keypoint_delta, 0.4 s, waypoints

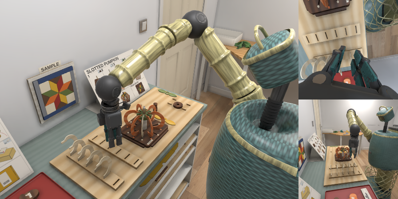R -129 615 658, 1 100 0, 45 -1 -89, 28. Camera 803, 1 54 84, 100 -2 0

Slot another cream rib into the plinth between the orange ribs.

R478514461481500487515501516
